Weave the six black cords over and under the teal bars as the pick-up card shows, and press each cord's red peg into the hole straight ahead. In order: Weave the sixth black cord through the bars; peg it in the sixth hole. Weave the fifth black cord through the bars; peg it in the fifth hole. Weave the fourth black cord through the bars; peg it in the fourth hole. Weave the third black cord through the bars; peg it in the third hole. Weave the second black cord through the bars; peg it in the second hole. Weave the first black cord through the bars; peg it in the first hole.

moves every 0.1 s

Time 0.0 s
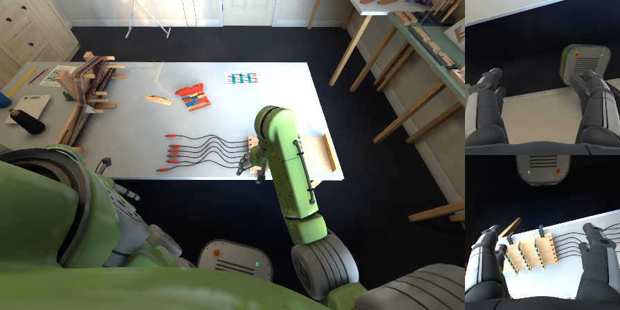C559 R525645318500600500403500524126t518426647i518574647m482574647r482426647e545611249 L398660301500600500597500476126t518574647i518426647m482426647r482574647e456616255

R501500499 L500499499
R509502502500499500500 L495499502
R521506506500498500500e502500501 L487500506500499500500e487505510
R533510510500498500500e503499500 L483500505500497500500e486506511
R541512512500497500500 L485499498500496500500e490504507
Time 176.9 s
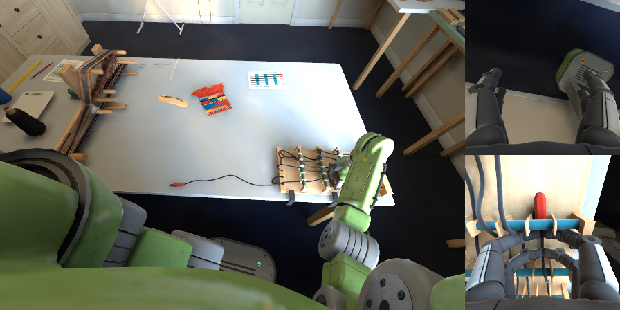C559 R605680324500600500494500400002t518490631i518508631m482506631r482494631e566621258 L382663277500600500599500514126t518574647i518426647m482426647r482574647e453623256

Rt500491501i500511500m500513499r500487499
Rt500490501i500512500m500513500
R501499500500500500500t501492500i500508501
Rt501495499i500503500
hold
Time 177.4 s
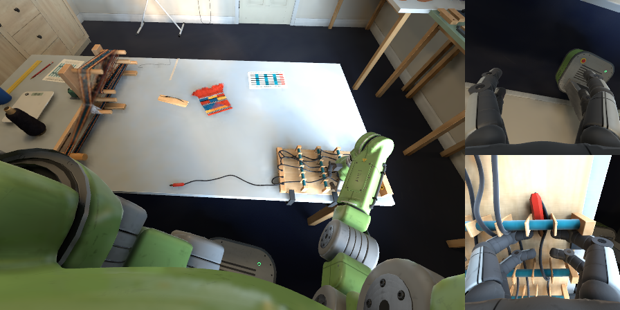C559 R605680324500600500495500400024t519479630i518519631m482519631r482481630e566621258 L382663277500600500599500514126t518574647i518426647m482426647r482574647e452623256

Rt500498500r500499500
hold
R501497499
R500489500
R499479501t499500500
R501474500t500501500
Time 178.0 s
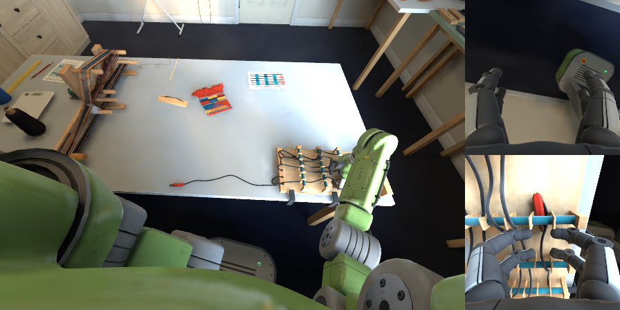C559 R605674324500600501495501400025t518478630i518519630m482519631r482481630e566619258 L382663277500600500599500514126t518574647i518426647m482426647r482574647e452623256

R503477499t500502500
R510483498
R519489498
R530496498t500501500
R537500498
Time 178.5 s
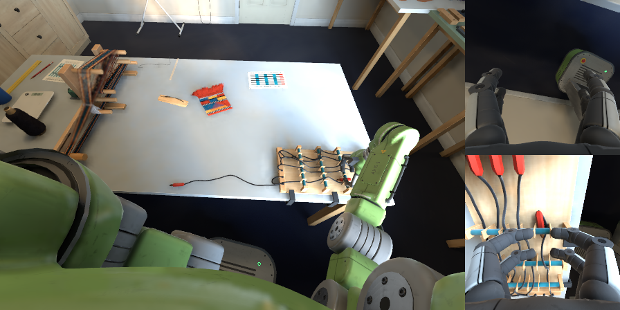C559 R615668324500600500494500400023t518480630i518519630m482519631r482481630e570615260 L382663277500600500599500514126t518574647i518426647m482426647r482574647e452623256

R535501498
R527501498
R515500498
hold
R500499499
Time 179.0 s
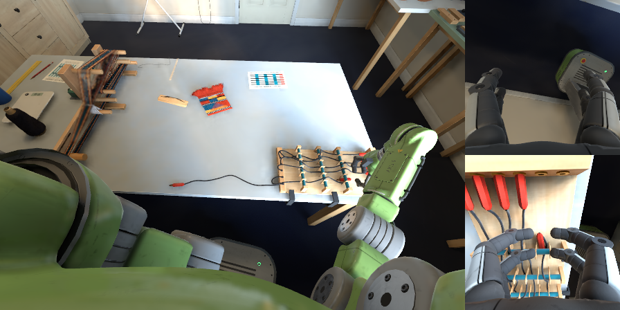C559 R624669323500600500494500400023t518481630i518519630m482519631r482481630e576613263 L382663277500600500599500514126t518574647i518426647m482426647r482574647e452623256

hold
hold
hold
R499511502500495500500
R498521504500491500500
R498523504500492500500
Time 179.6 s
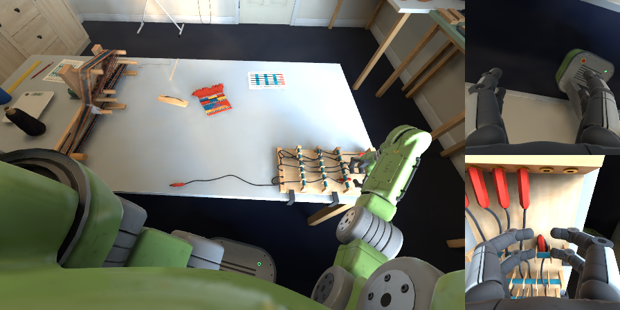C559 R624673324500600500501500400023t518481630i518519630m482519631r482481630e576615264 L382663277500600500599500514126t518574647i518426647m482426647r482574647e452623256

R499519503500494500500
R499515501
R499511499
R498507499r500499501
hold
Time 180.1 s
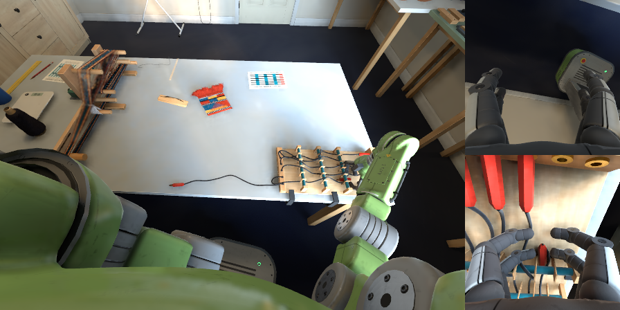C559 R624681325499600500506500400022t518481630i518519630m482519631r482481630e576617265 L382663277500600500599500514126t518574647i518426647m482426647r482574647e452623256

hold
Rt500502500i500497500m500497499r500502500
Rt500504500i500495500m500495499r500505500
Rm500495500
Rt500503501i500495500m500495500r500505500
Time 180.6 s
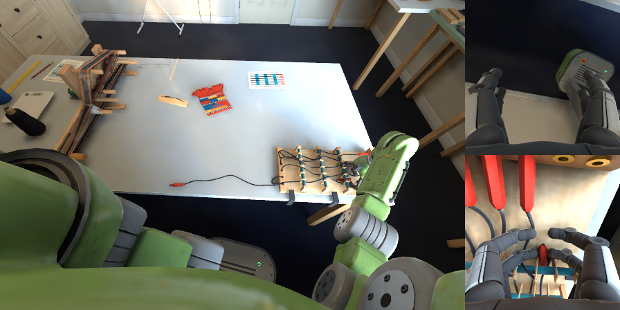C559 R623681325500600500506500400014t518485630i518515630m482515630r482484631e576617265 L382663277500600500599500514126t518574647i518426647m482426647r482574647e452623256

Rt500503501i500495500m500495500r500505500
Ri500495500m500495500r500505500
Rt500503500i500495500m500495500r500505500
Rt500504500i500495500m500501500r500500499
Rt500504500i500495500m500501499r500500499
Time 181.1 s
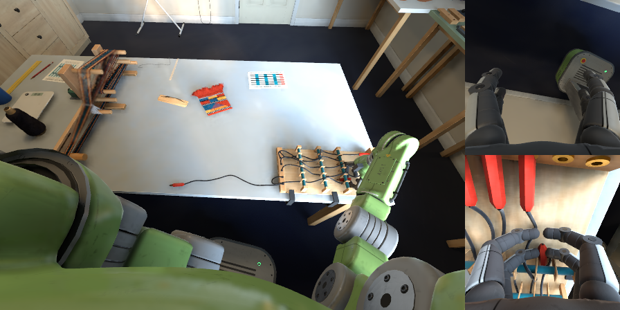C559 R624680325500600500506500400002t518489631i518508631m482512631r482487631e576617265 L382663277500600500599500514126t518574647i518426647m482426647r482574647e452623256

Rt500504500i500495500
Rt500504500i500495500
Rt500504500i500495500
Rt500504500i500495500
Rt500504500i500495499
Rt500505499
hold
Rt500506499
hold
